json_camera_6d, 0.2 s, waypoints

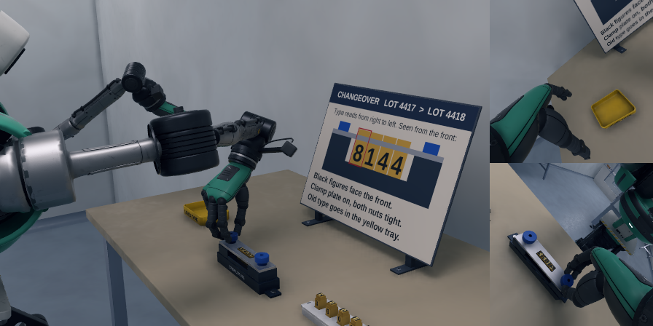R -29 140 1164, 3 96 28, -69 23 -69, 18, tips 16 29 124, 25 62 125, 6 61 124, -10 43 56, -22 42 51. L -155 -27 1445, 3 96 27, -87 16 -46, 96, tips 15 12 123, 23 -106 124, 6 -106 125, -10 -40 67, -21 -39 60. Base. Camera 511, -4 -96 -27
{"right": {"position": [-0.029, 0.140, 1.164], "rotation": [0.724, 0.170, -0.668, -0.689, 0.226, -0.689], "gripper": 0.018, "thumb": [0.016, 0.029, 0.124], "index": [0.025, 0.062, 0.125], "middle": [0.006, 0.061, 0.124], "ring": [-0.010, 0.043, 0.056], "little": [-0.022, 0.042, 0.051]}, "left": {"position": [-0.155, -0.027, 1.445], "rotation": [0.483, 0.217, -0.848, -0.875, 0.157, -0.458], "gripper": 0.096, "thumb": [0.015, 0.012, 0.123], "index": [0.023, -0.106, 0.124], "middle": [0.006, -0.106, 0.125], "ring": [-0.010, -0.040, 0.067], "little": [-0.021, -0.039, 0.060]}, "base": [0.000, 0.000, 0.000]}

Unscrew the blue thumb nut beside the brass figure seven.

{"right": {"position": [-0.028, 0.141, 1.162], "rotation": [0.720, 0.160, -0.676, -0.693, 0.229, -0.684], "gripper": 0.003, "thumb": [0.018, 0.055, 0.114], "index": [0.022, 0.049, 0.120], "middle": [0.006, 0.051, 0.119], "ring": [-0.010, 0.044, 0.056], "little": [-0.022, 0.042, 0.050]}, "left": {"position": [-0.155, -0.028, 1.444], "rotation": [0.483, 0.217, -0.848, -0.875, 0.159, -0.458], "gripper": 0.096, "thumb": [0.015, 0.012, 0.123], "index": [0.023, -0.106, 0.124], "middle": [0.006, -0.106, 0.125], "ring": [-0.010, -0.040, 0.067], "little": [-0.021, -0.039, 0.060]}, "base": [0.000, 0.000, 0.000]}
